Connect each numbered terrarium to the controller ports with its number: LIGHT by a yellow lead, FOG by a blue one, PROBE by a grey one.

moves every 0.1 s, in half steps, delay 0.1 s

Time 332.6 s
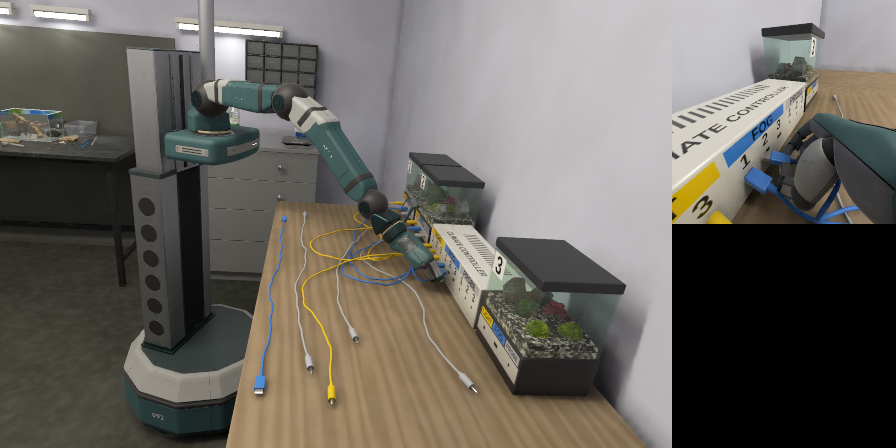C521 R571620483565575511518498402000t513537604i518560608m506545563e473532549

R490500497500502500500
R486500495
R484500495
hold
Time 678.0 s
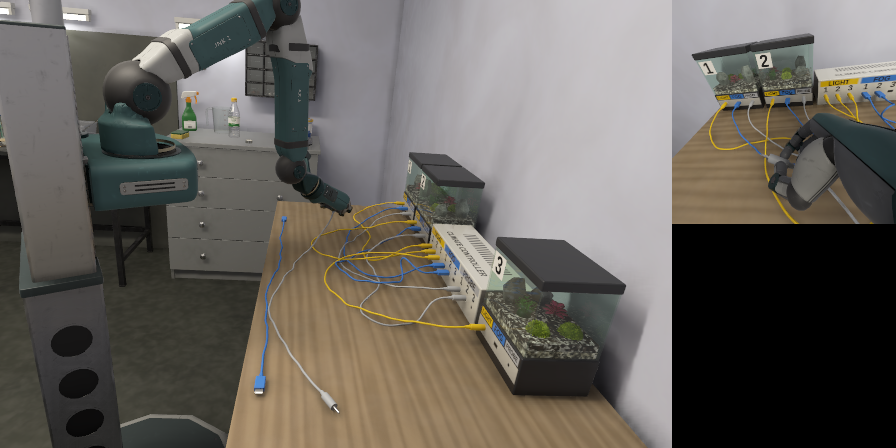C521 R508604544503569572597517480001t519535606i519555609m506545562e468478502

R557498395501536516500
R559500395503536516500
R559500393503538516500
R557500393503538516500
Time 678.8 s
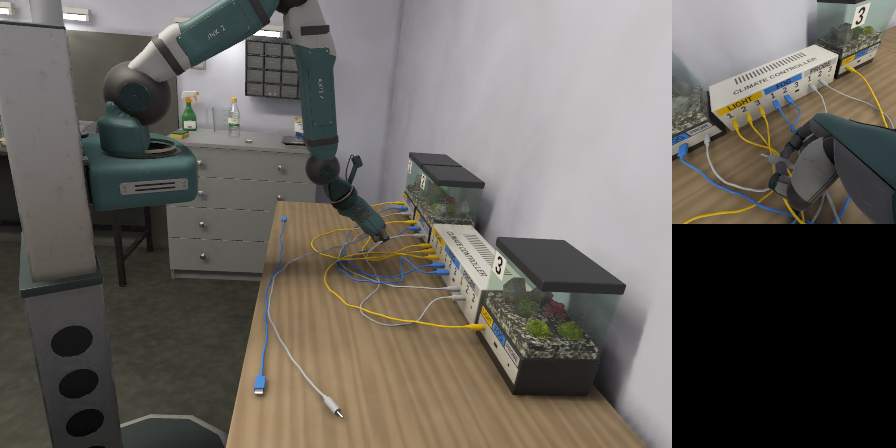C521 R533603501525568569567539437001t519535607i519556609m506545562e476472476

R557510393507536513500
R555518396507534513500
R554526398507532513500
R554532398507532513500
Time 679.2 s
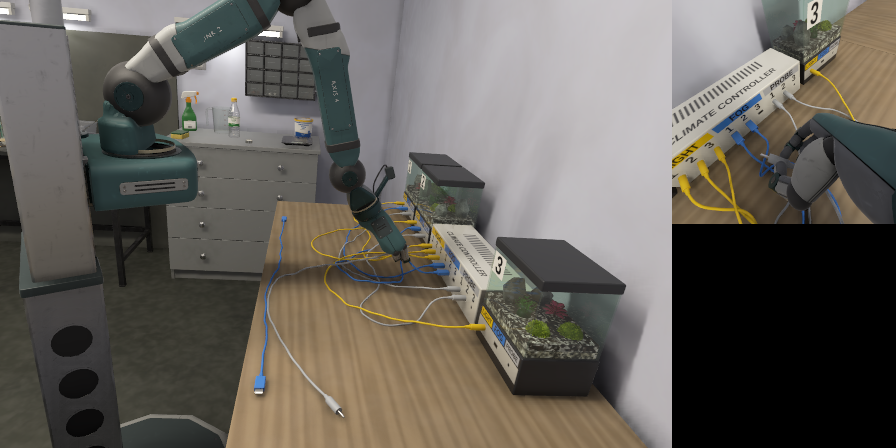C521 R546605480535568564544548424001t519535607i519556609m506545562e480475465

R554534398506532511500
R552534398506530511500
R549532403506528511500
R544528412506526509500
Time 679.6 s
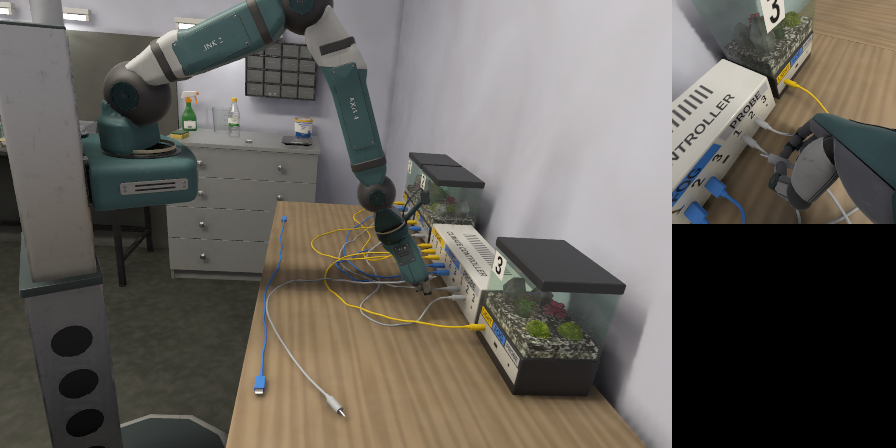C521 R556611462542569559523555419001t519535607i519556609m506545562e486483455

R532520435503518507500
R520512457503512504500
R508506478t502521486i505479483
R502502491500502500500t502517489i504482486m500500499
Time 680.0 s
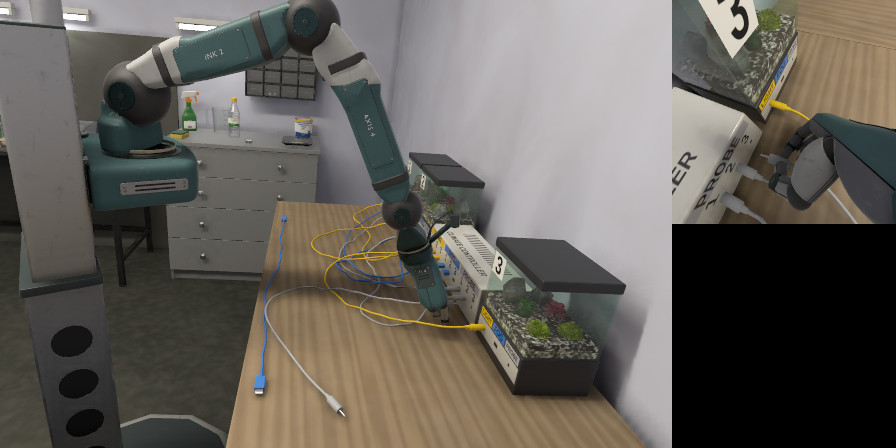C521 R565617446547570554505559419001t519535607i519556609m506545562e489490448

Rt501513492i503485489m500500498
R500500498t501510495i503488492m500500499
hold
Rm500500501
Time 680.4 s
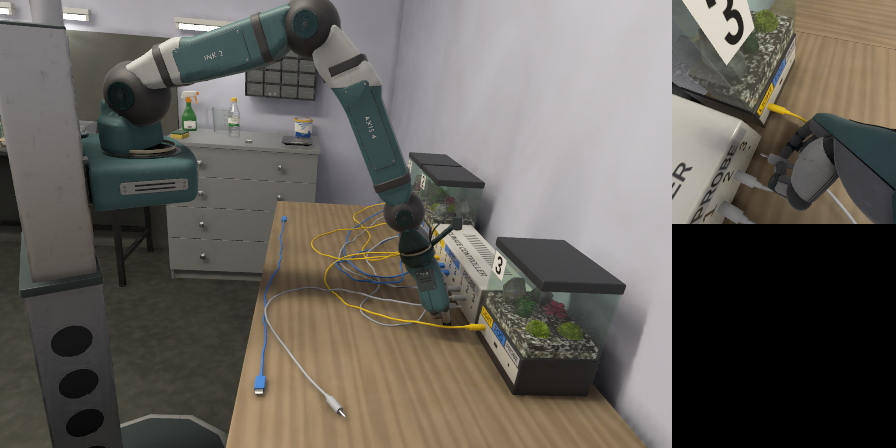C521 R566617445547570554505559419001t519534607i519555609m506545561e489491447

hold
hold
R506500499500502492500
R514502499501504485500
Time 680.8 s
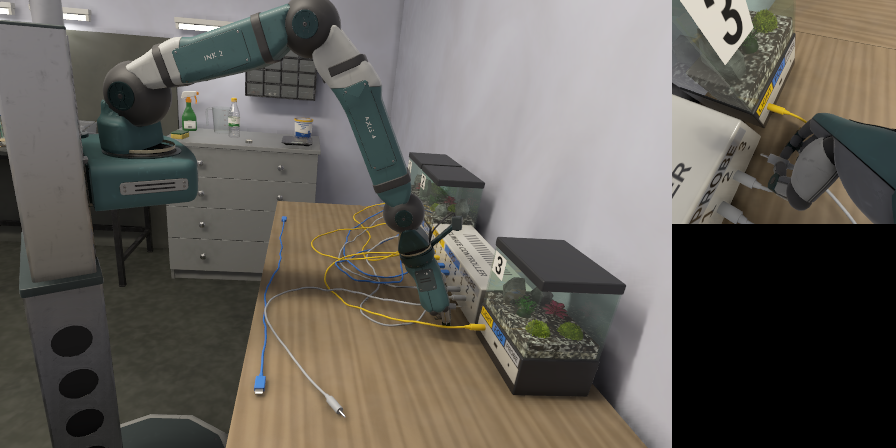C521 R565617445547570554505559419001t519534607i519555608m506545562e489491447

R516502501500504490500
R516500501
R512500500
R510500500
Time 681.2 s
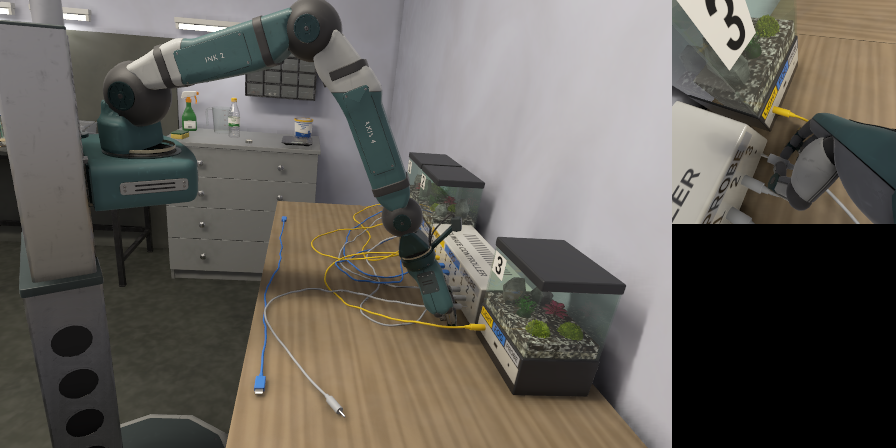C521 R569617444553566553507559419001t519534607i519555608m506545562e490492448

R510500500500500500500
R511500502
R508500500
hold
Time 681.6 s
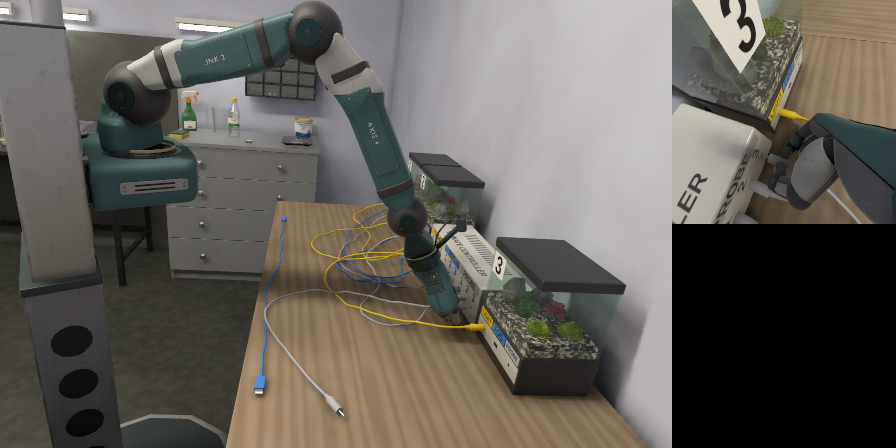C521 R571617445553566553507559419001t519534607i519555608m506545562e490494448

R504498499
hold
Rt501512493i503488491m500500501
Rt501515492i503486490
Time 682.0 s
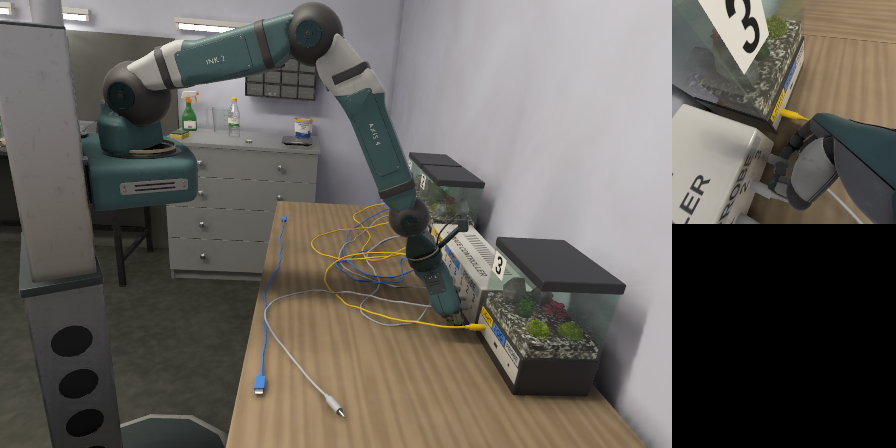C521 R572617445553566553507559419001t519534607i519555608m506545562e490494448

Rt501518489i504483487
R504498501t502521488i505481485
R509498502t502523485i505479482
R513498504500498500500t503524484
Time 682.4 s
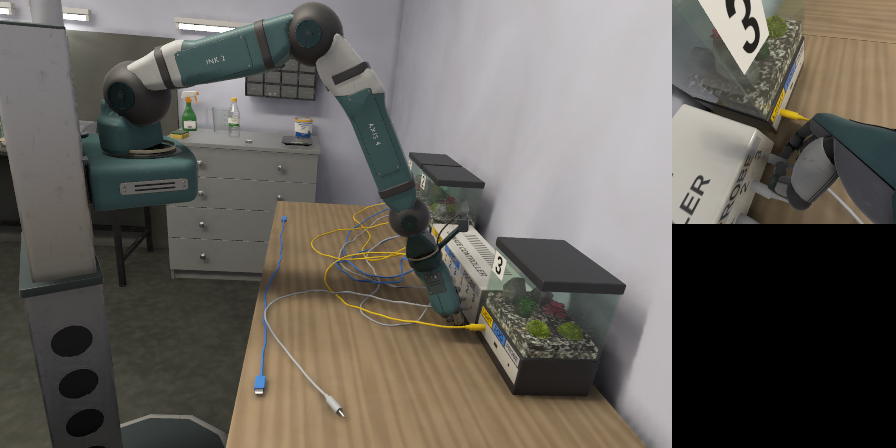C521 R572617445553566553507559419001t519534607i519555608m506545562e490494448

R513496504
R515496503
R517496505
R519496504500498498500
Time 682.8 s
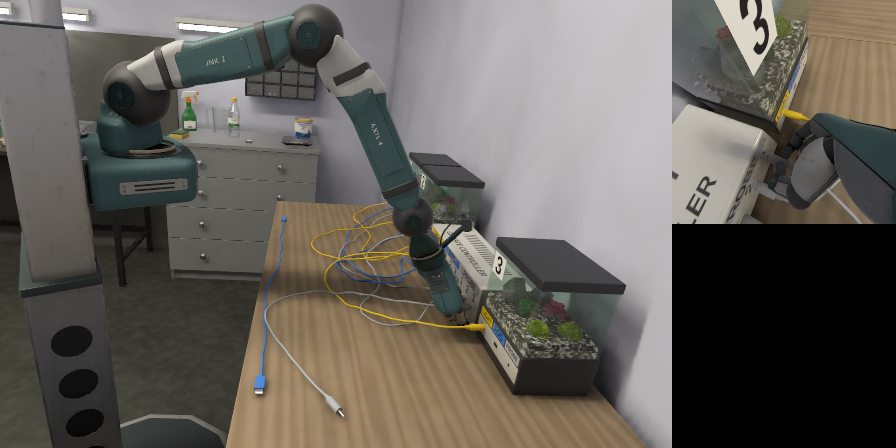C521 R573617445553566553507559419001t519534607i519555608m506545562e491495448

R517496505
R515496503i506477481
R515496503
R509496502
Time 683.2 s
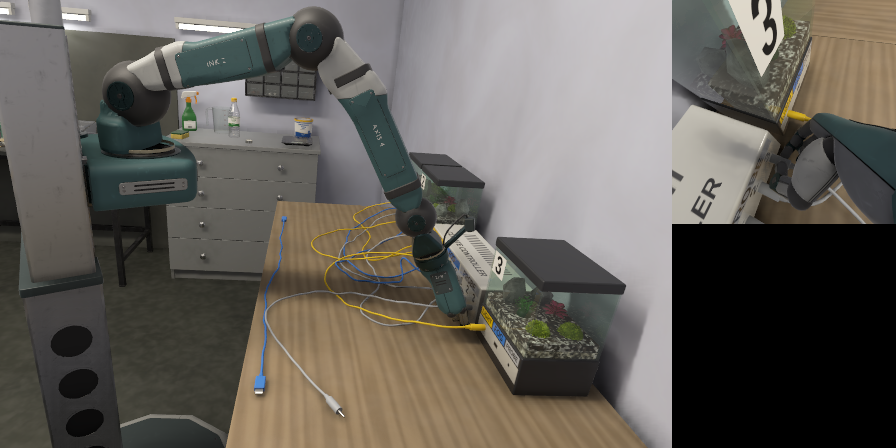C521 R575617445552566553507559419001t518535606i518556608m506545562e491496448

R505496503t503523484i505477482
R503496504
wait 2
R500498502500500500500t501512493i502487492
R498500500t500499500i500499500
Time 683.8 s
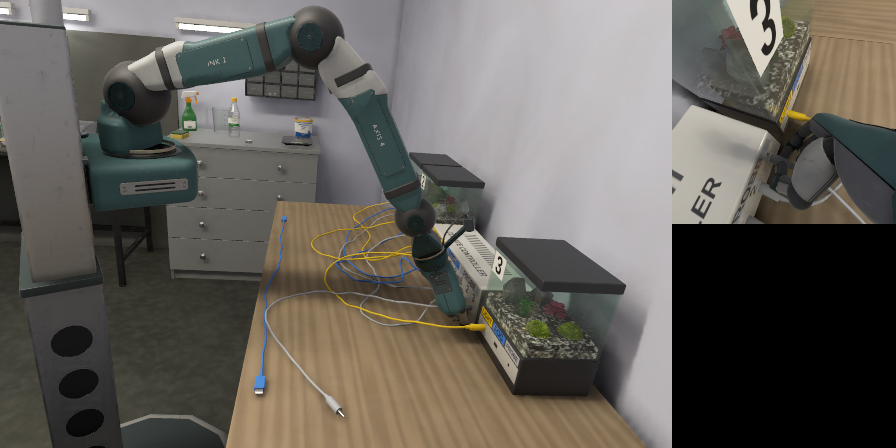C521 R574617445553566553507559419000t518536606i519556609m506545563e491495448

R498498500t499498500i499502500
R498498500t500495501i498504499
R498498498500500500500t500492500i499509499m500499503
R497496496t500495500i499508499m500499506
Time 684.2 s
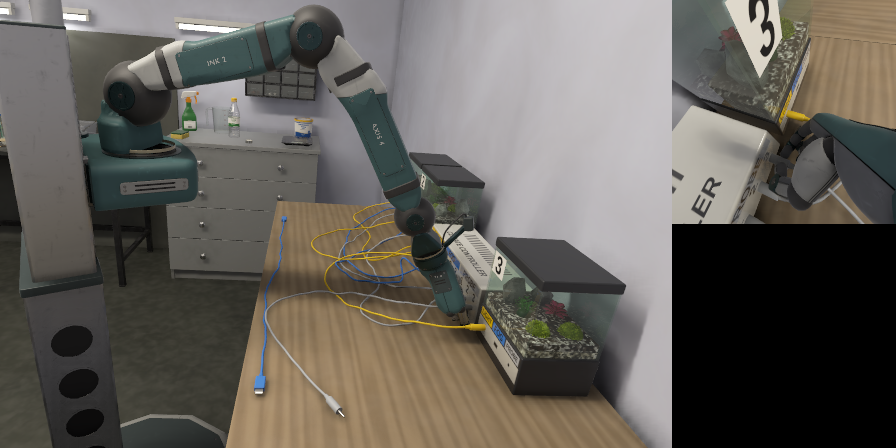C521 R574617445553566553507559419004t518533607i519558609m506545563e491495448

R493492497t500498499i499505499
R487488496i499501500m500500506
R477474498500502500500t500501500i500499500m500500505
R466464504500500500500m500499505
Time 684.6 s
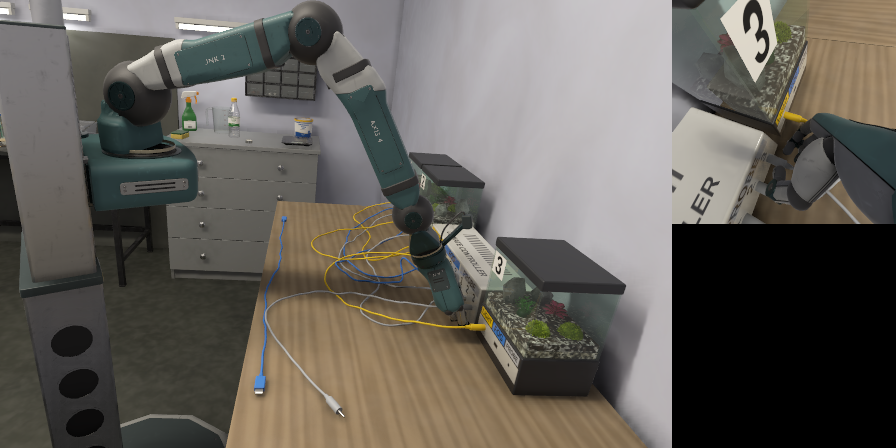C521 R573615444553566553507559419011t518529606i518566608m506544569e490493448

R454460523498494498500
R445466545497488494500m500500502
R439478575494480491500m500500501
R435492596492472489500
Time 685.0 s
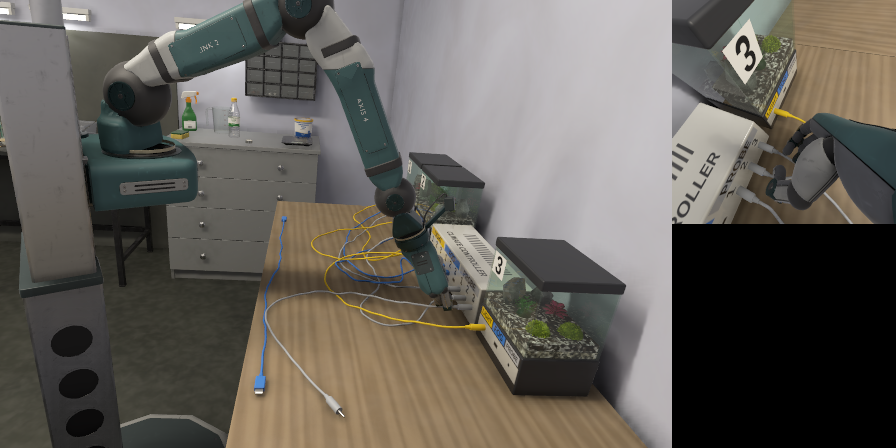C521 R563608449552566554511557419010t518529607i518565608m506543573e485482450

R433498607491468487500
R432500611491466487500
R430500611493464487500
R427500610493464485500
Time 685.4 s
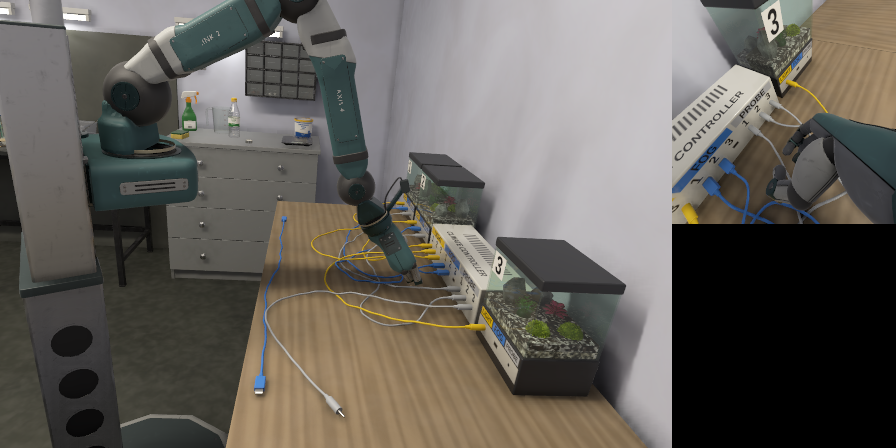C521 R549606469545565561535550421010t518530607i518565608m506543574e482477460

R423502608493464485500
R420502605495464487500
R418500603495464487500
R416500602495464487500
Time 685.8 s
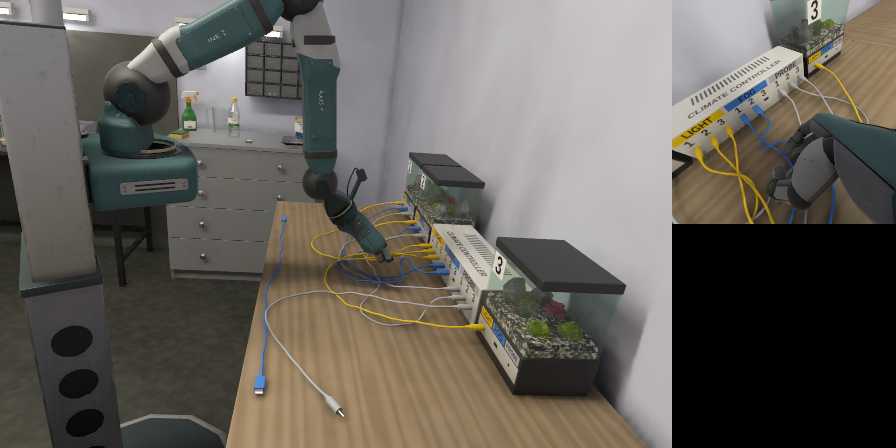C521 R532607491535564568559541431010t518530607i518565608m506543574e480476472

R416500602497462486500
R416500602497460484500
R416500602497460484500
R414502602499460484500
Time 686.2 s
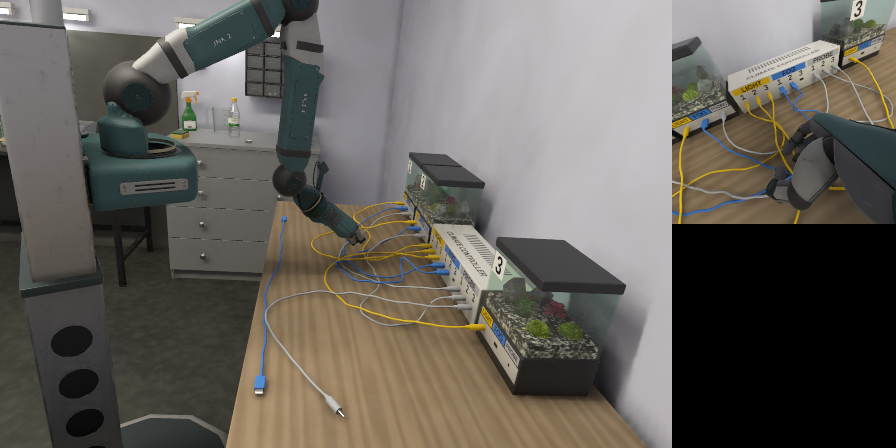C521 R514606512522564574580531449010t518530607i518565608m506543574e477478486

R414502602499458484500
R416504602499458484500
R416512602501458485500
R416520602501460485500
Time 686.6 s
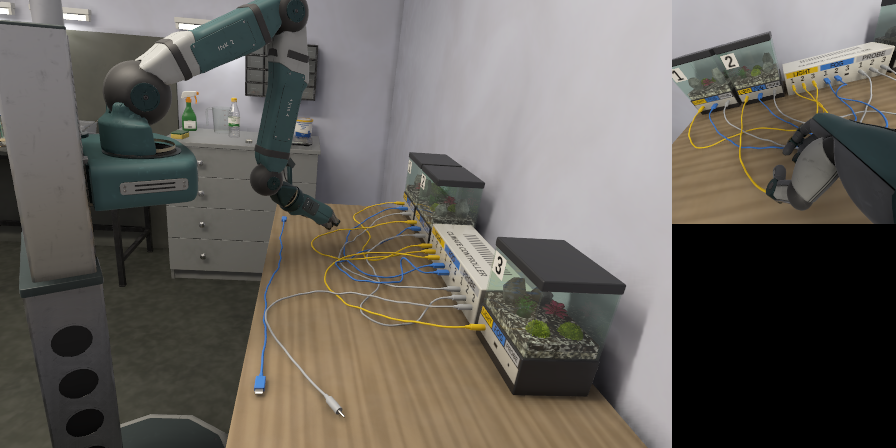C521 R498607530509563577593521472010t518530607i518565608m506543574e471483503

R417528599501460485500
R417532597503460483500
R418532595503462485500
R425528588504468487500
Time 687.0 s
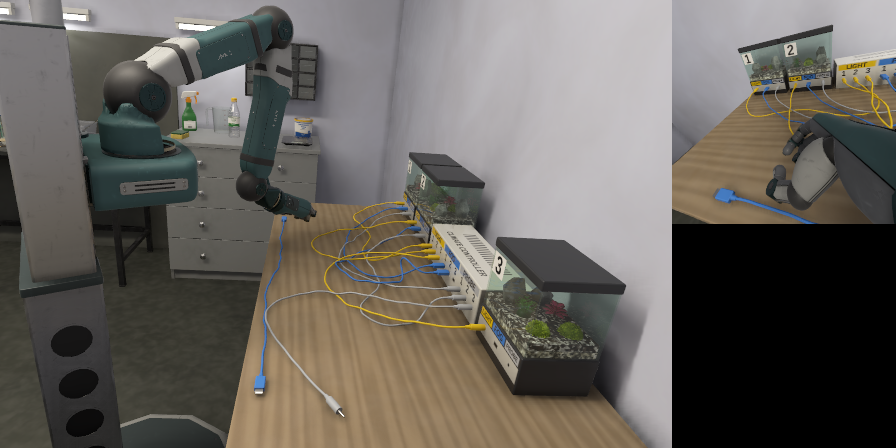C521 R477612553492563577600508504010t518530607i518565608m506543574e462492519

R443522566504476491500
R463514542503484493500
R482508522
R494502509
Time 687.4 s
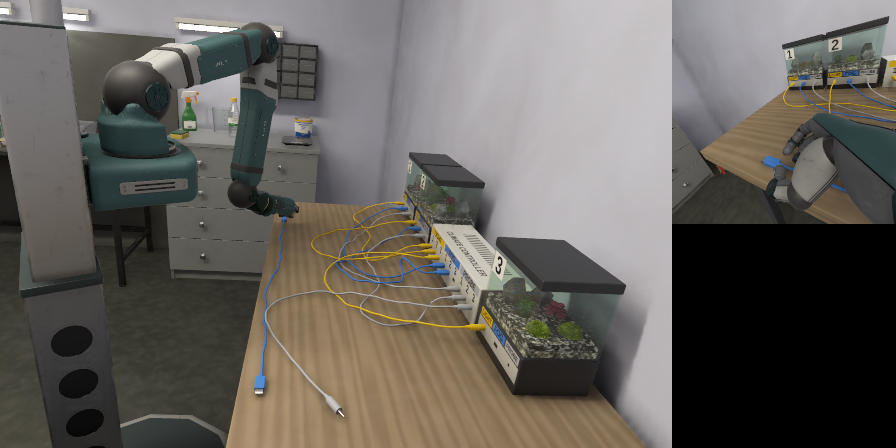C521 R465617566482562576597500523010t518530607i518565608m506543574e453499528

hold
R498500502500500500500
hold
R500500500
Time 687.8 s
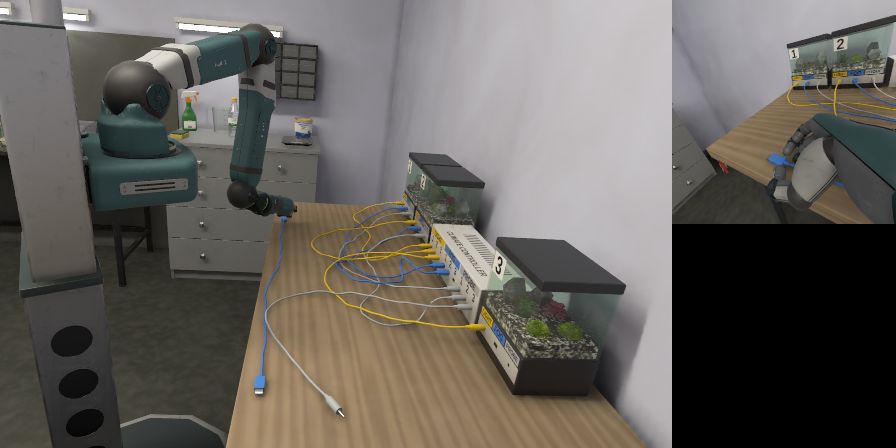C521 R464617568481562576597500524010t518530607i518565608m506543574e452500529

R502500502t499496500i499503500
R511506514
R519514527
R522520530
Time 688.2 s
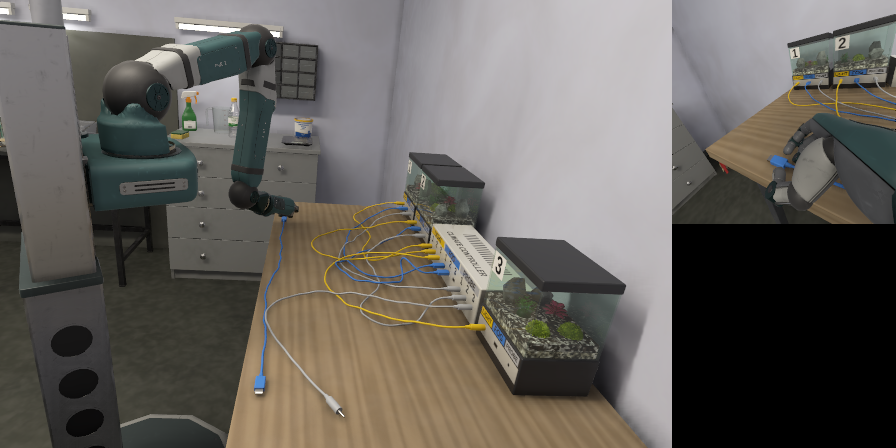C521 R465618570481562576597500524014t517526607i517567608m506543574e452500529

R517524523
R510524512
R505522505
R502518502
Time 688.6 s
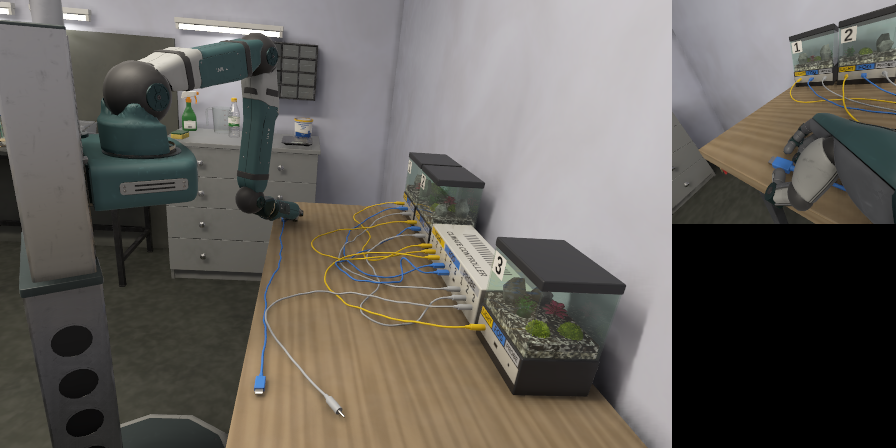C521 R468623574482562576597500524015t517526607i517568608m506543574e453504530

R502514500
R500508498
R500508498
Ri500501500m500501501
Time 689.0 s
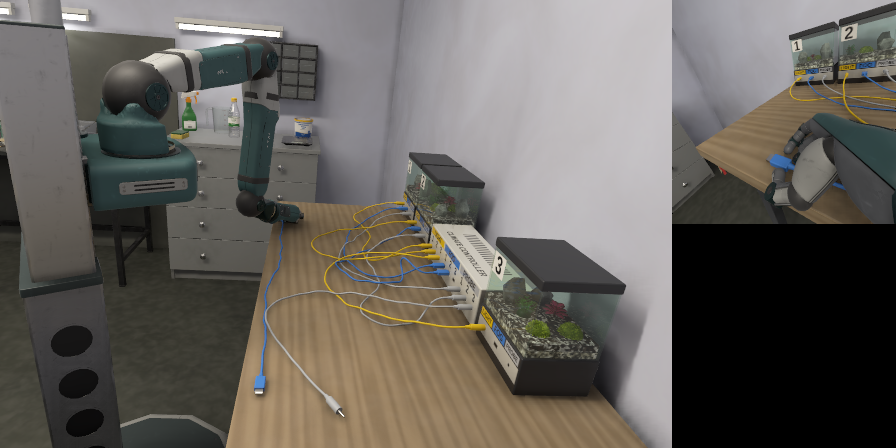C521 R468625574482562576597499524015t517526607i517568608m506543573e453507530

hold
Ri500501500
Rm501501502
Rt500505500i501495500
Ri500495500m500500501
Ri500495500
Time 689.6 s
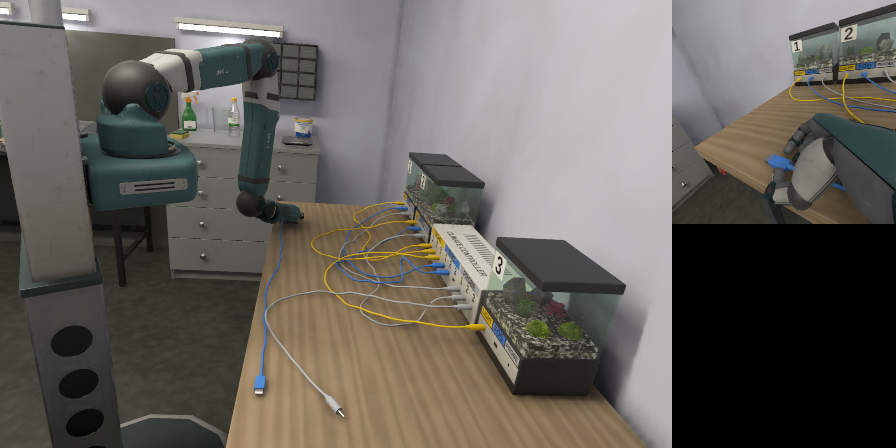C521 R469625574482563576597499524012t518527607i518566608m506543574e454507530

Rt500503500i500495500
Ri501495500
Ri501495500
Rt499498499i500499499
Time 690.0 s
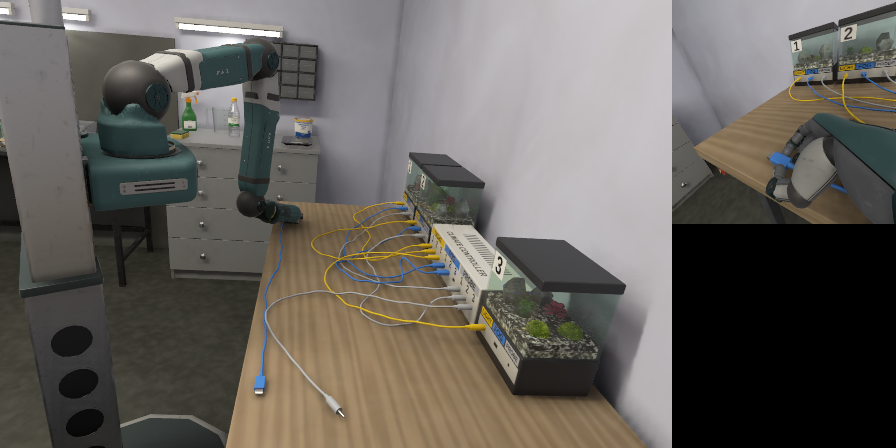C521 R469625574482563576597499524006t518531607i518561608m506543574e454507530

Rt500509496i501491495m501501499
Rt501519490i503483489m501500497
Rt503525486i505478485
Rm501500497
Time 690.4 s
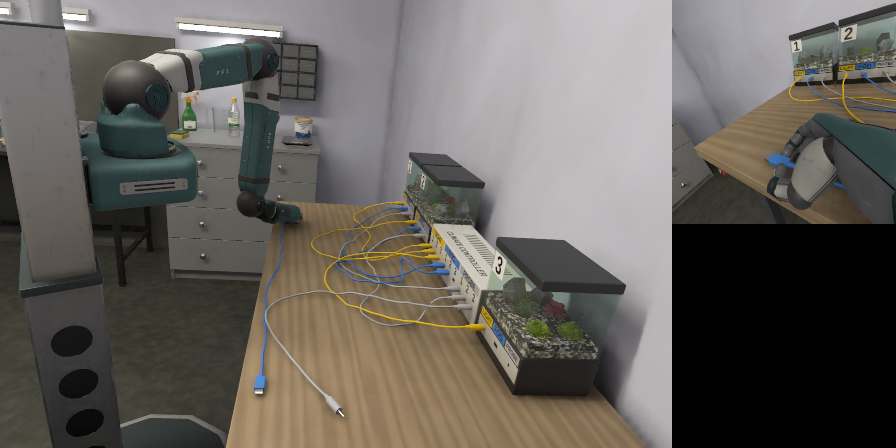C521 R469625574482563576597499524004t518532606i519559607m506543572e454507530

Rt503524485i505478485m501500497
hold
Ri505477484m500500497
Rt503524484m500500497
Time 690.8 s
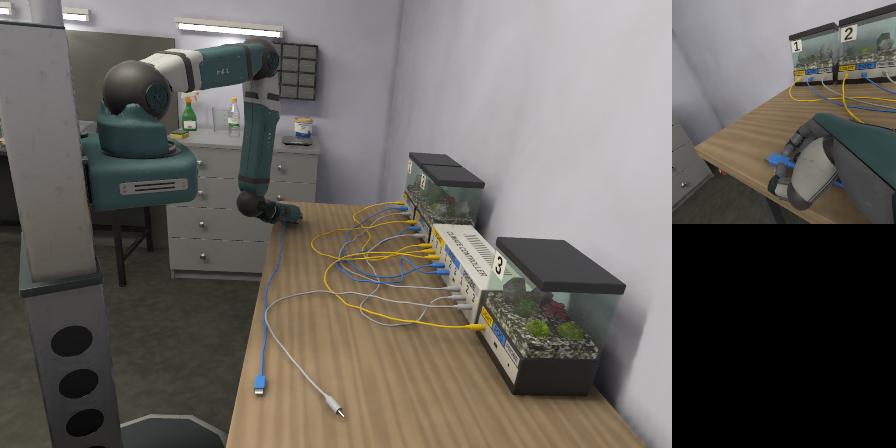C521 R469625574482563576597499524004t518533607i518560608m506544571e454507530

R496506501
R498496500
R500486500500502502500i505476483m500500497
R506472499500506508500t502523485i505477484m500500497
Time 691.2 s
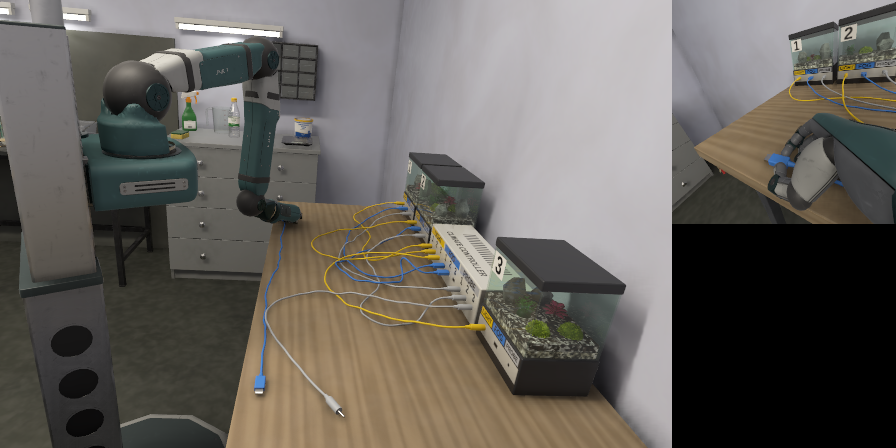C521 R469624574482563576597499523004t518533607i518560609m506544568e454506530

R514466497496512519500t502520488i504480487m500500497
R527466493490520532500t501516491i503483490m500500497
R541470490486528541500t501513492i503485491m500500497
R546480487484534544500
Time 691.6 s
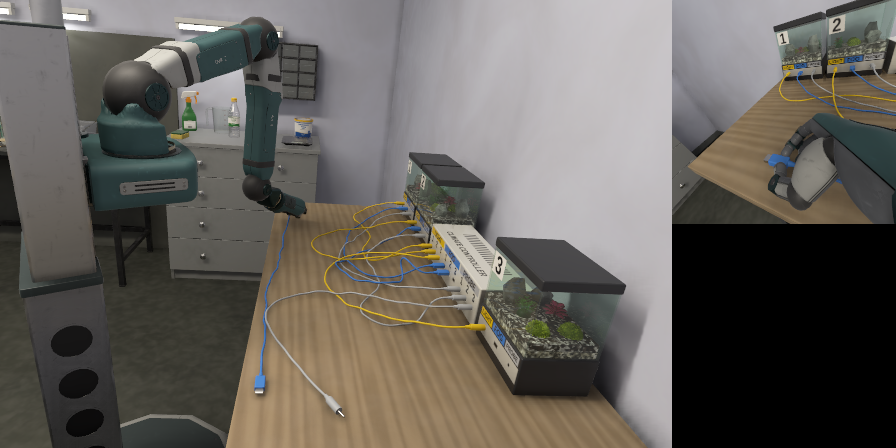C521 R473618573480563575598517512004t518533607i519560609m506545565e454496527

R548490487482536544500t501516491i503483489m500501498
R551494488482538544500t502519489i504481487
R549494491480540545500t502521488i505479486
R546492493480540543500t503523486i505477484
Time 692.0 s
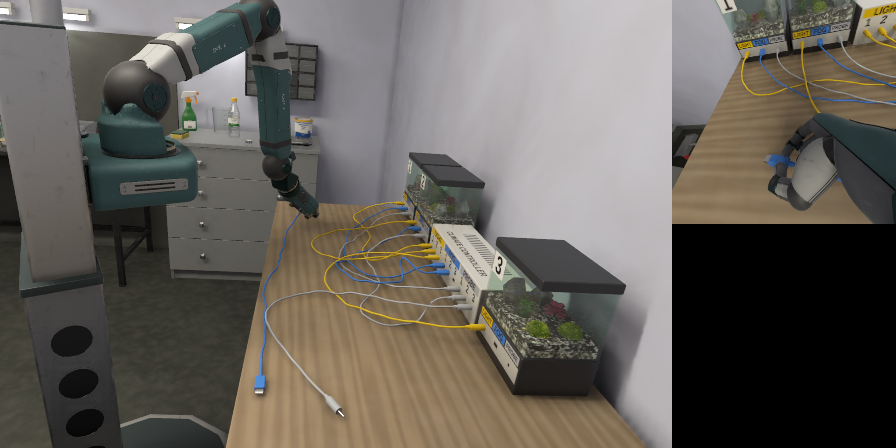C521 R482615571479565573588545486004t518533607i518559609m506545562e455484520

R544492498477540541500t503525484i505475481
R545496500477542539500i506475481
R545504500475542537500
R545512504474542535500
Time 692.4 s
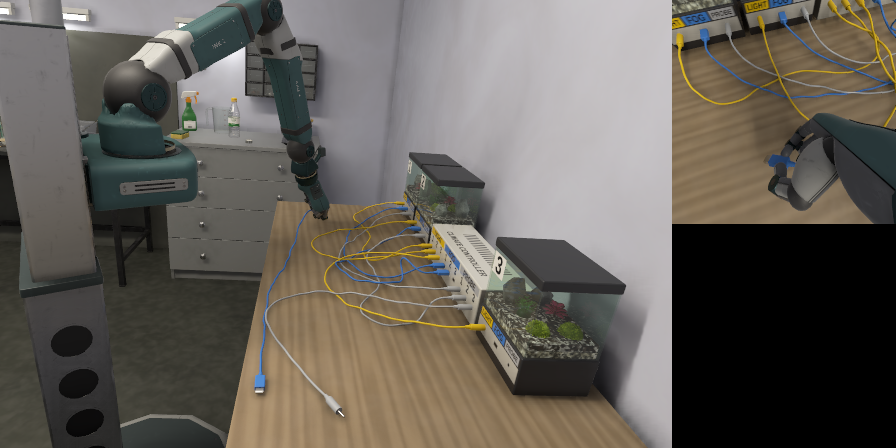C521 R492614571481570568558564450004t518533607i518559609m506546562e457481516

R547516513473542532500
R550520529475538527500
R553522541477530521500
R542518539484520513500
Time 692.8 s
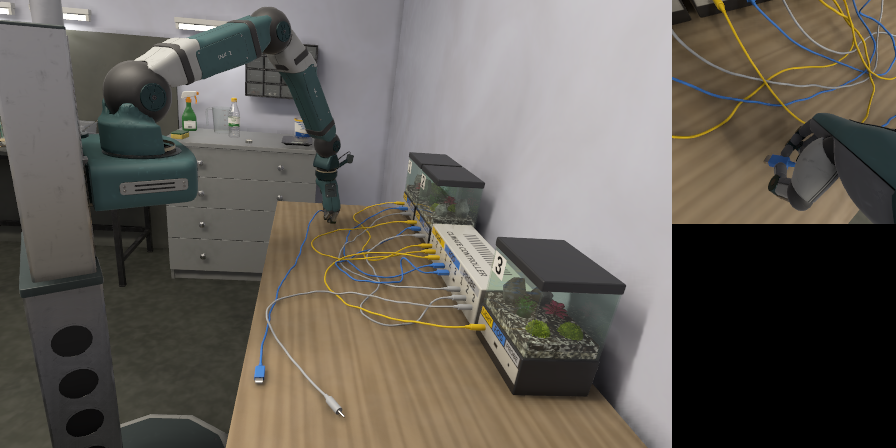C521 R503618575483579559526562426004t518533607i518559609m506546562e462491519

R528512527491510506500
R513504516
R505502507500500500500t503524484i505476482
Rt502520488i504480486
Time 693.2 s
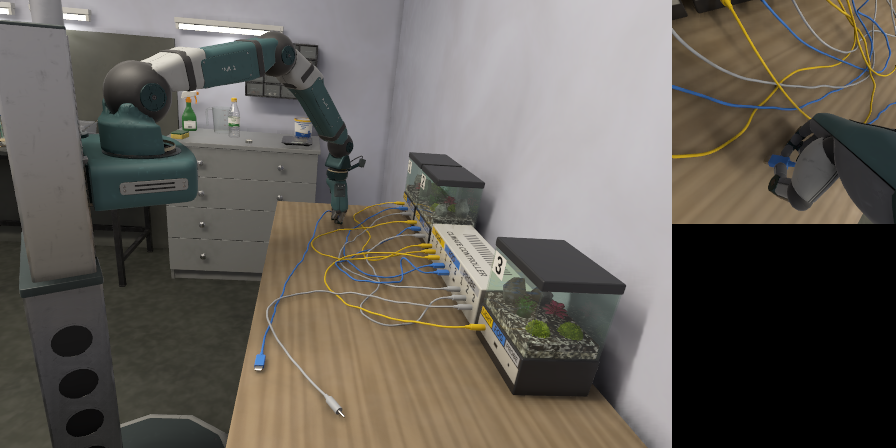C521 R508621580483581556517558421004t518533607i518559609m506546562e464503522

Rt502516491i503483489m500500498
Rt501512494i502486492m500500499
hold
Rt501510495i501489494m500500501
